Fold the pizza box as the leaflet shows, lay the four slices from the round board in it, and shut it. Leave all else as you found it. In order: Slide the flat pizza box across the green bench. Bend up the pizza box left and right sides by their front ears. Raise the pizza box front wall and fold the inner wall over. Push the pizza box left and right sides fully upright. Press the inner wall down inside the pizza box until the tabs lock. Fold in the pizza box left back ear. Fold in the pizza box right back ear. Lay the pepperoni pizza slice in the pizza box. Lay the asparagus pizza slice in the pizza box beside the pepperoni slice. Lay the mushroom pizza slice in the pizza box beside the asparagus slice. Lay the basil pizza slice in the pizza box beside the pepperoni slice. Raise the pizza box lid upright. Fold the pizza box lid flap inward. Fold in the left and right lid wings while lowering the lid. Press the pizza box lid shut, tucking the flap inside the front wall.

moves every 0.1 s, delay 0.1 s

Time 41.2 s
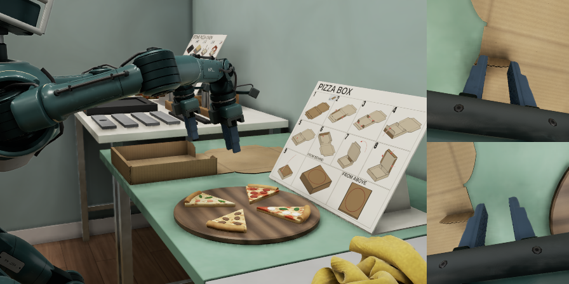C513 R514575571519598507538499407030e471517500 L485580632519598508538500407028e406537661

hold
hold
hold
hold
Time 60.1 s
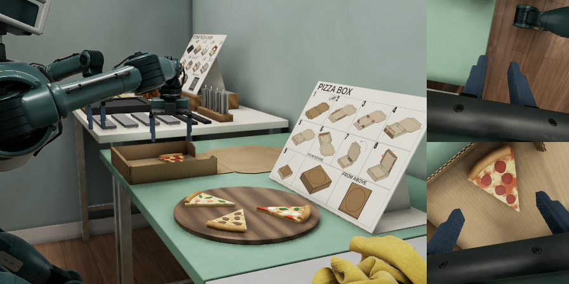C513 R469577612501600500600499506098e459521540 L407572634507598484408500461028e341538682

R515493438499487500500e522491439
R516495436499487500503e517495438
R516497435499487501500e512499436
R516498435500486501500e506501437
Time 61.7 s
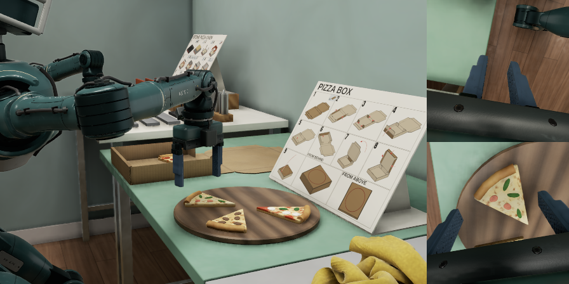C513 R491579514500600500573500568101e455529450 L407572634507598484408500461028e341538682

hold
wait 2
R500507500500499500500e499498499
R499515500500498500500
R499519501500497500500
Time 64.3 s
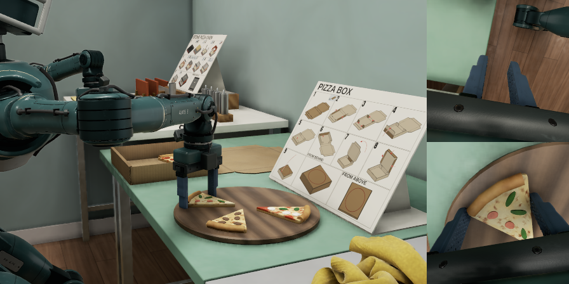C513 R491592514500600500570500571080e455532449 L407572634507598484408500461028e341538682

R500487500
R499479502
R496473507500499499500
R490473517500497500500
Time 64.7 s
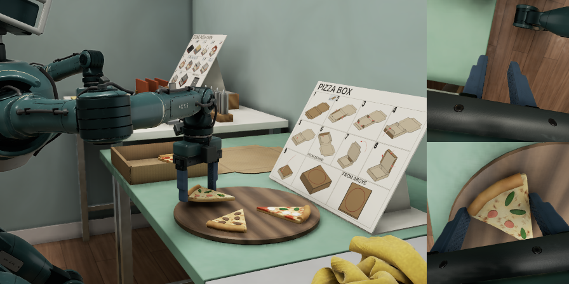C513 R490588514500600500570500571079e455530449 L407572634507598484408500461028e341538682

R484475528500494500500e510485517
R476482543500490500500e516483527
R469489554500486500500e521485539
R466494559500484501500e522487546
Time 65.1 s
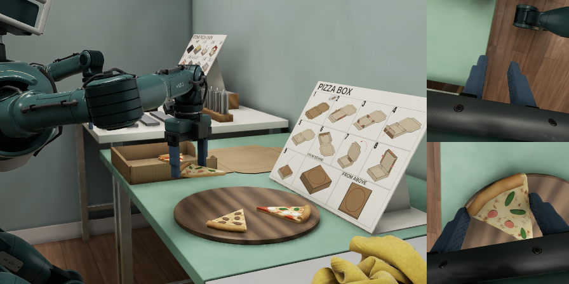C513 R484576527501600500563500577079e459524457 L407572634507598484408500461028e341538682

R466496560500484500500e520488551
R466498561501484500500e517490556
R466499561501484501500e513492559
R466501560500484501500e508493562
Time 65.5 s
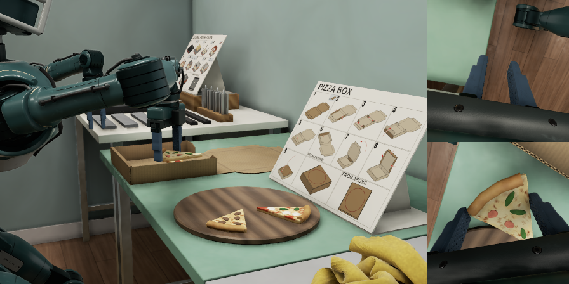C513 R469574553501600499542500591079e468519479 L407572634507598484408500461028e341538682

R466503560500485500500
R465504560501485500500
R466505559501484500500e492502563
R470507554501486500500e488502557
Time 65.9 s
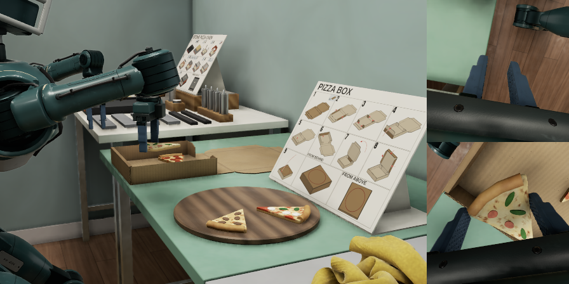C513 R454575580500600499520501598079e470518508 L407572634507598484408500461028e342538682

R474508547501488500500e486505549
R482508534501492500500e488506536
R489508522501496500500
R496505510
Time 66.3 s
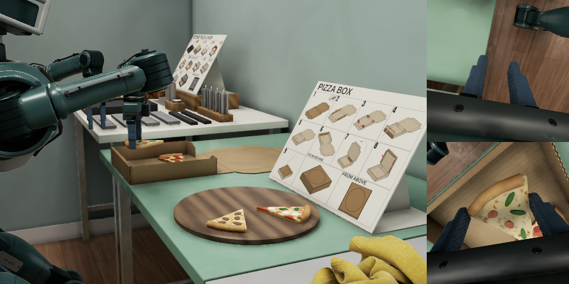C513 R442578600500600499502501600079e464519530 L407572634507598484408500461028e342538682

hold
hold
hold
R500509500
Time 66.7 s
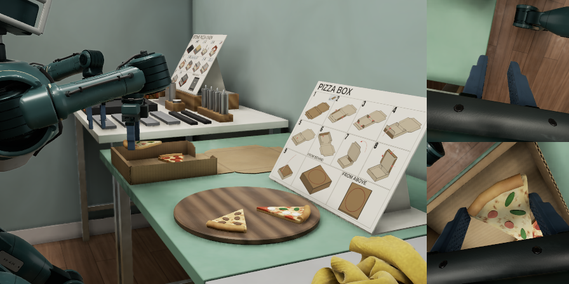C513 R441580603500600500501500600079e463520532 L407572634507598484408500461028e341538682

R500520500
R500526500
R501527500
R501521500
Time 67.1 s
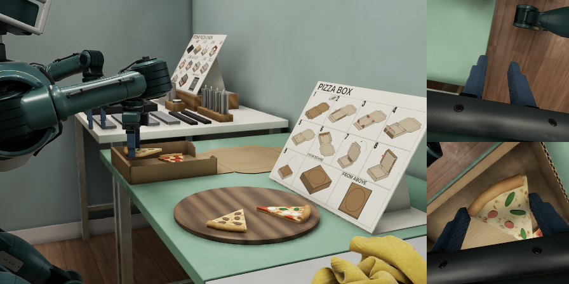C513 R441585603500600500501500600079e464524533 L407572634507598484408500461028e341538682

R500514500
R500508500
R500506500500499500512e499499502
hold
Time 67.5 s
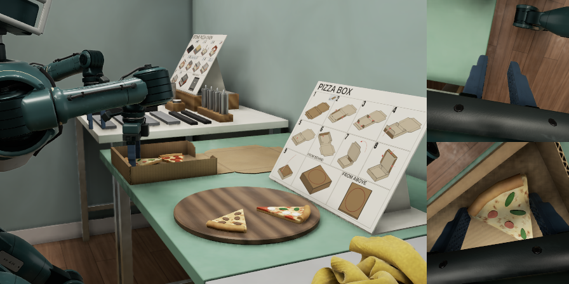C513 R441594603500600500501500600080e464528533 L407572634507598484408500461028e341538682

hold
R500500500
R500498500
R500487500
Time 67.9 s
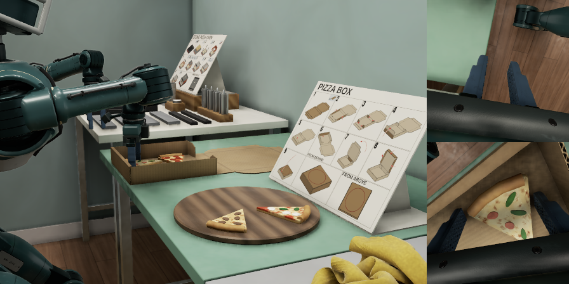C513 R442595603500600500500500600091e464527533 L407572634507598484408500461028e341538682

R500475500
R501470498500501500500
R503470495500503500500
R508475486500508500500
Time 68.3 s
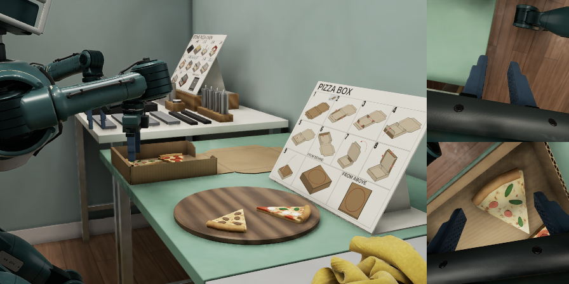C513 R442586603500600500500500600091e464523532 L407572634507598484408500461028e341538682

R514480474500515500506e507484473
R522486459500523500500
R529491448500529500500
R532495442499532500500
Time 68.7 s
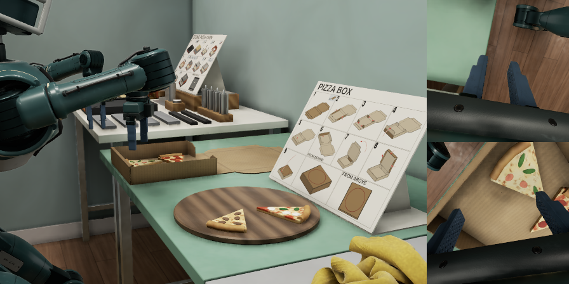C513 R448576591501600500523499597097e467517520 L407572634507598484408500461028e341538682

R532496441499533500504e504495437
R532497441499533500500e498496437
R532498441499532501500e494501438
R532498441499531501500e490506440
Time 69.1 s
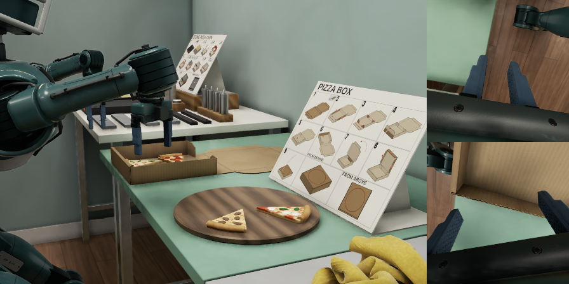C513 R461574566501600500566499575101e469516492 L407572634507598484408500461028e341538682

R532499441499530500500e485506443
R532500441499529499500e481507447
R532500441499528500500
R532501442499529500500
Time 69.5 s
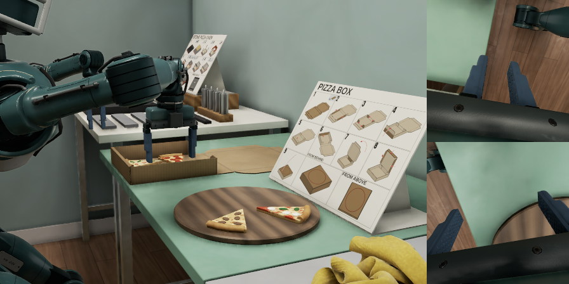C513 R475574540500600500593500537101e463519466 L407572634507598484408500461028e341538682

R532502442499530500500
R532503441500531499500
R532504441499532499500e478510472
R531504441499532500500e481509478
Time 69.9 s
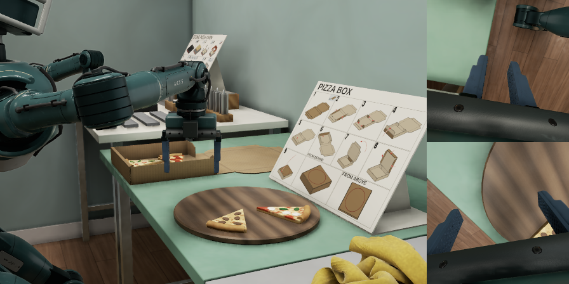C513 R489575514500600500600500492101e453525448 L407572634507598484408500461028e341538682

R531503443499532500500e484508483
R529506447499530500500
R526506454499526500500
R519506466500519499500
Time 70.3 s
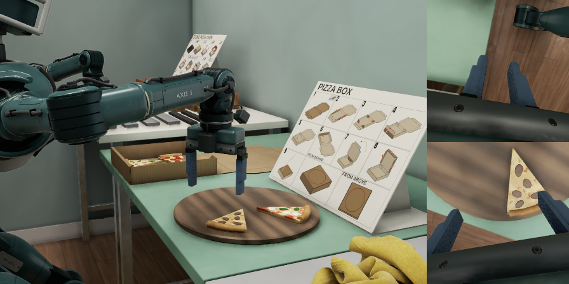C513 R501577489499600500584500446101e446529440 L407572634507598484408500461028e341538682

R511506479500511499500
R505504491499505499500
hold
hold
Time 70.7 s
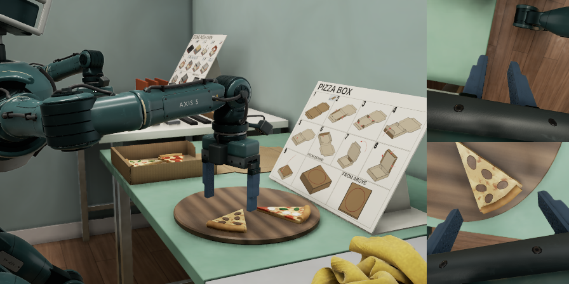C513 R507579478500600500572500430101e444531439 L407572634507598484408500461028e341538682

hold
hold
hold
R501507500
R501514500500501500500
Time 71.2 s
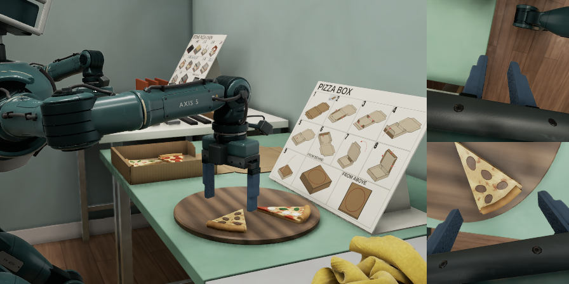C513 R507579478500600499572499430101e444531439 L407572634507598484408500461028e341538682

R501520500
R501521500500501500500
R501518500
R500513500500501500497
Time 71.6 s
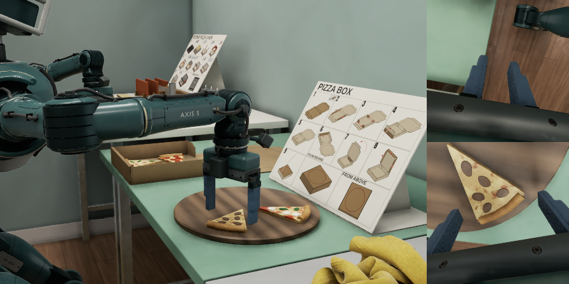C513 R508587478500600499571499429101e444532439 L407572634507598484408500461028e342538682

R500510500500500500496
R500507500
R500504500500500500497
hold
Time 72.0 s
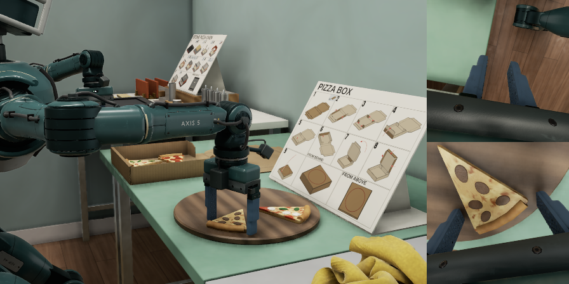C513 R508592478500600499571499429097e445533439 L407572634507598484408500461028e341538682

R500500500500500500497
hold
R500500500500500500497
hold
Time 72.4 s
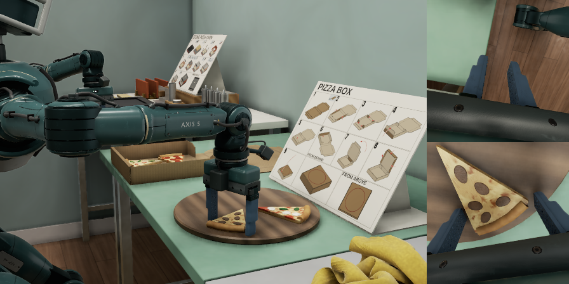C513 R508592478500600499571499429091e445533439 L407572634507598484408500461028e341538682

R500500500500500500497
hold
R500500500500500500497
hold
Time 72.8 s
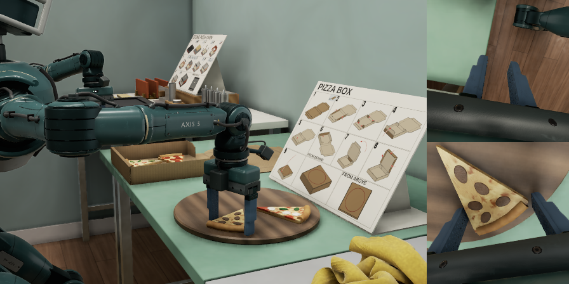C513 R508592478500600499571499429085e445533439 L407572634507598484408500461028e341538682

R500500500500500500497
hold
R500500500500500500497
hold
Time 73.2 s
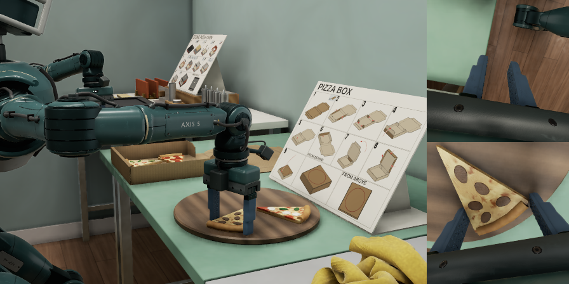C513 R508592478500600499571499429080e445533439 L407572634507598484408500461028e341538682

hold
R500499500
R500494500
R500488500
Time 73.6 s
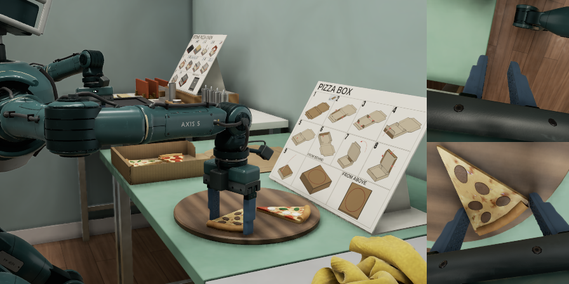C513 R508592478500600499571499429080e445533439 L407572634507598484408500461028e341538682

R499481502e499493500
R498476505500499500500
R493473514500497500500
R487474526500495500500
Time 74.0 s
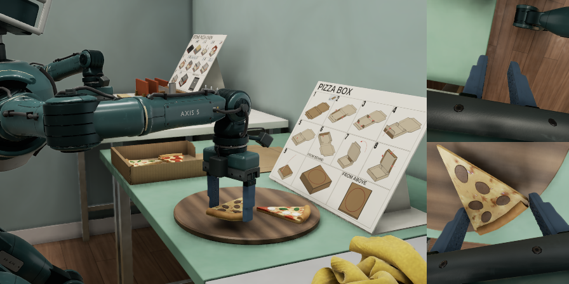C513 R507584479500600499571499430080e444531439 L407572634507598484408500461028e341537682

R480481541500492500500
R474489552500488501500
R471494558500486501500e515487517
R470496560501486500500e518486522
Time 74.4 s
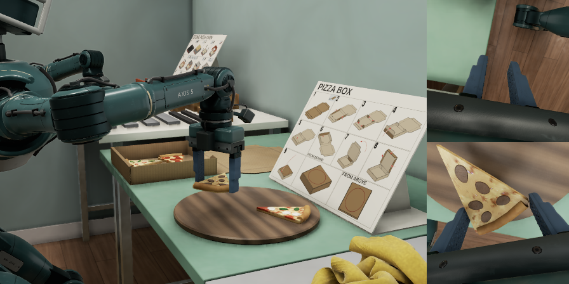C513 R499575496500600499579499439080e448528443 L407572634507598484408500461028e341538682

R470496560501486500500e520487526
R470498559500486501500e522486532
R471500560500486501500e523486537
R471501560501486500500e522487542
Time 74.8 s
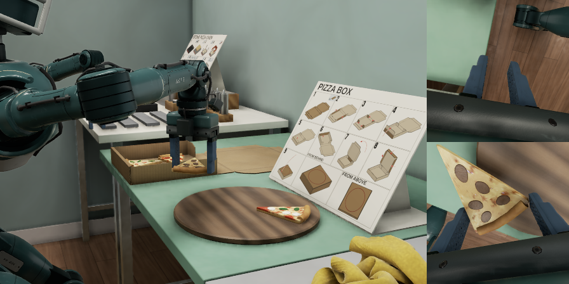C513 R486574522501600499590499457080e457522454 L407572634507598484408500461028e341538682

R470502560501487500500e520488546
R470503560501487501500e518490551
R470504560501486501500
R471505558501486500500
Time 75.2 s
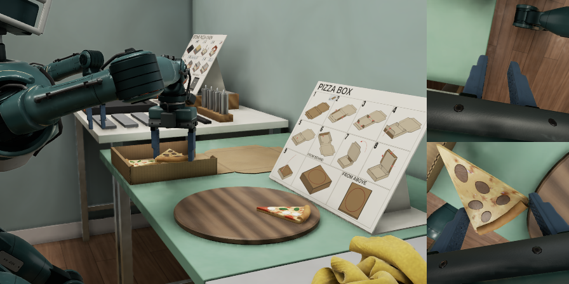C513 R473575549500600499597499477080e466516475 L407572634507598484408500461028e341538682

R474506553501488500500
R478507546501490500500e503499548
R484508533500493500500
R490508521501496500500
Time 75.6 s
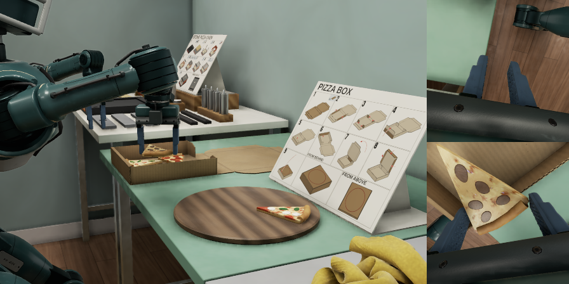C513 R462577572500600499600500496080e470515499 L407572634507598484408500461028e341538682

R496505510501498500500
hold
hold
hold
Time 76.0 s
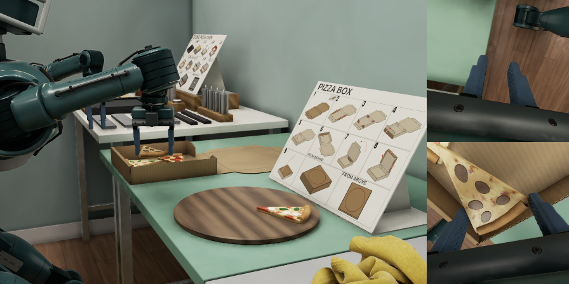C513 R459580578501600499600499500080e470516505 L407572634507598484408500461028e341537682

R500510499
R500520500
R500526500
R500526500
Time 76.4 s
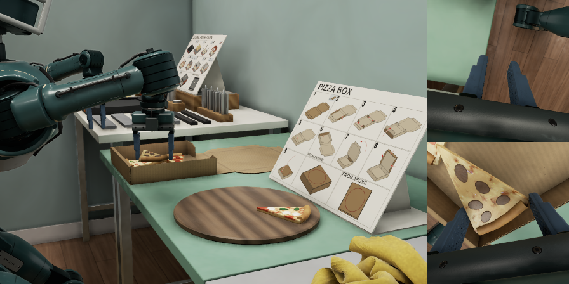C513 R459584577501600499600499500080e470519505 L407572634507598484408500461028e341537682

R500521500
R500514500e500503503
R500508500
R500505500500500500512
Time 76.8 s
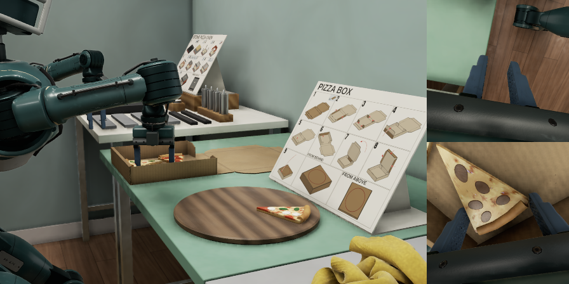C513 R459593578500600500600500500080e471523506 L407572634507598484408500461028e341538682

R500503500
hold
hold
R500498500
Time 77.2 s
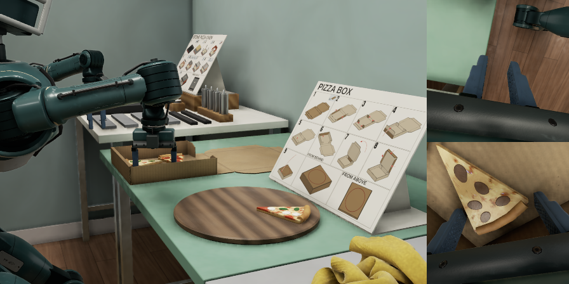C513 R459595578500600499600500500092e471523506 L407572634507598484408500461028e341538682

R500486500
R500474500
R502468498500501500500
R505469495500504500500
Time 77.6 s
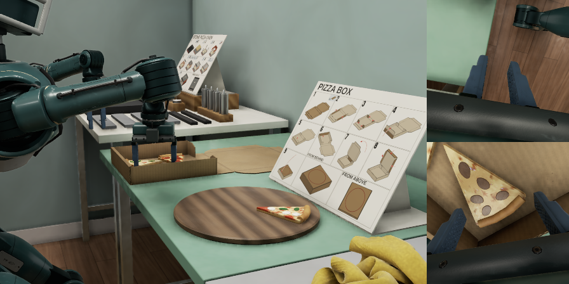C513 R459589578501600500600499500092e471521506 L407572634507598484408500461028e341538682

R514475487500510500500
R524481478500517500507e498490474
R536487466501527499500e497493462
R545491457502536498500e495497454
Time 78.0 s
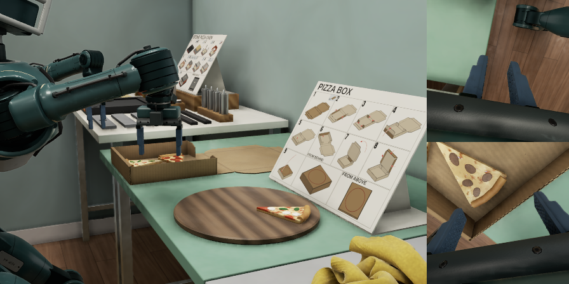C513 R465577572501600500599499485092e470516498 L407572634507598484408500461028e341538682

R549494452502540498500e493501453
R550495452502541498503e491502458
R550497452502540498500e491504465
R551498452502540498500e491505470
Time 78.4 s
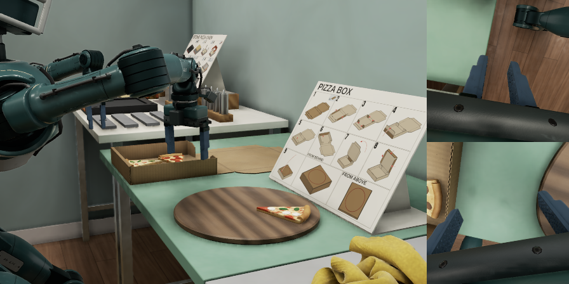C513 R483574554503600502579499438102e467515478 L407572634507598484408500461028e341538682

R550500452501539498500e492505476
R550501452501538498500e494505482
R551501452500539497500e496505488
R550503452499540497500e499505495
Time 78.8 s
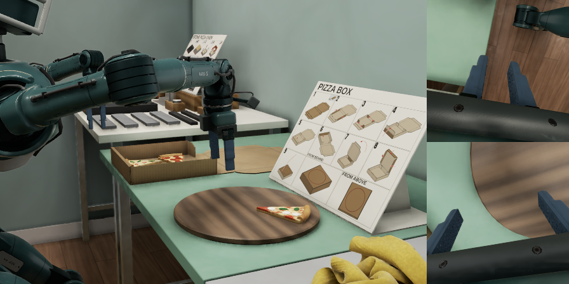C513 R505574533507600502529500404102e463518467 L407572634507598484408500461028e341537682

R550505452499541497500e502505502
R550506453499540497500e505505509
R547506457498537497500e507506515
R541506463498531497500e510507520
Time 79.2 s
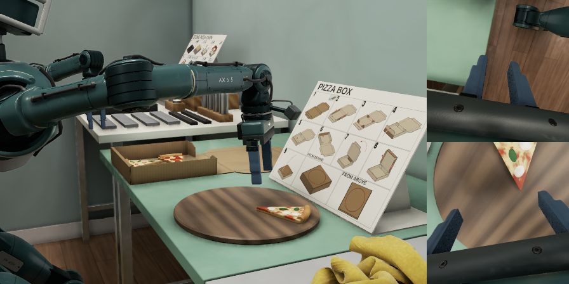C513 R529576509510599495461499408102e464520467 L407572634507598484408500461028e341538682

R529507474499521498500e509507518
R518506484500512499500
R508503494500506499500
R502501500
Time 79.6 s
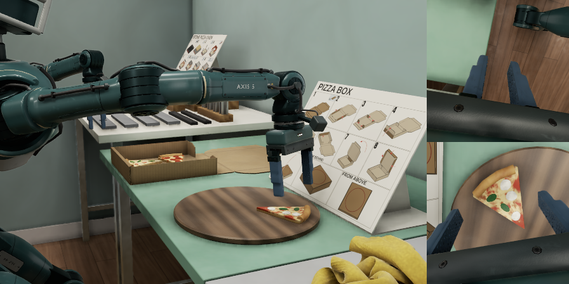C513 R543579496509599491431499428102e468523475 L407572634507598484408500461028e341537682

hold
hold
hold
R500500500
R501504500
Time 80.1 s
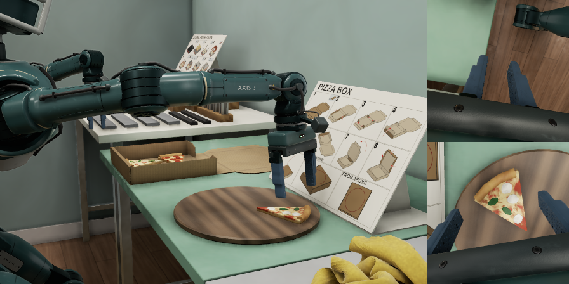C513 R543579495510599490430500429102e468523475 L407572634507598484408500461028e341537682

R502511500
R502517500
R502520499
R502519499
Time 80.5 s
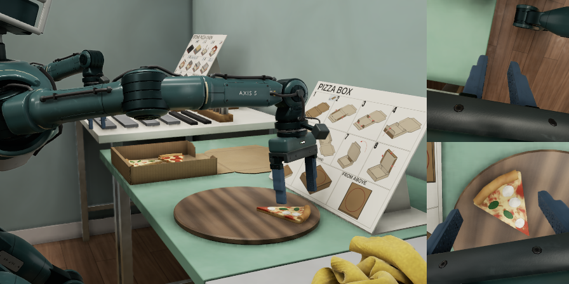C513 R544583495510599490430500429102e468526475 L407572634507598484408500461028e341537682

R501515500
R501512501500500500497
R500509500
R500506500
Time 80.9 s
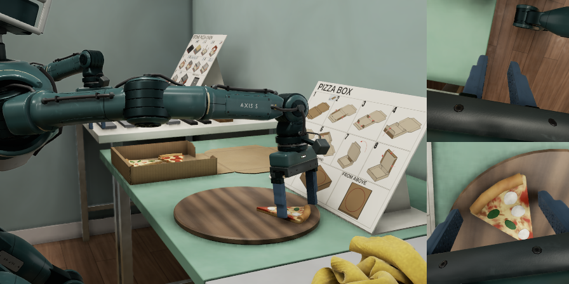C513 R544590495510599490430500429102e469529476 L407572634507598484408500461028e341537682

R500502500500500500497
R500500500
R500500500500500500497
hold
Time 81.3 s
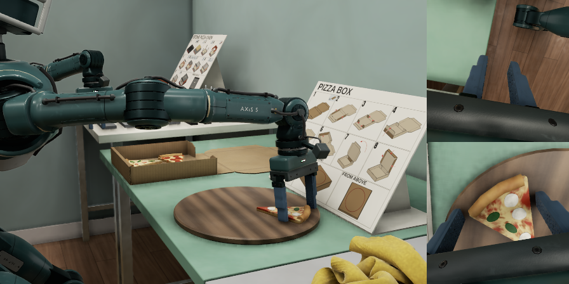C513 R544592495510599490430500429096e469530476 L407572634507598484408500461028e341537682

R500500500500500500497
hold
R500500500500500500497
hold
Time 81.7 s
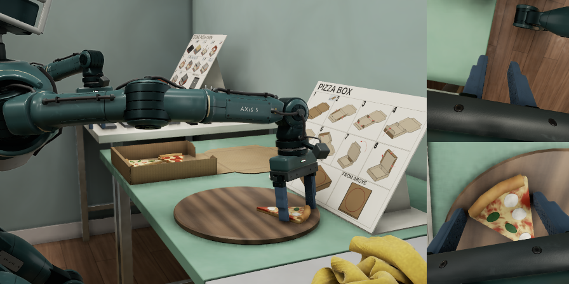C513 R544592495510599490430500429090e469530476 L407572634507598484408500461028e341537682

R500500500500500500497
hold
R500500500500500500497
hold
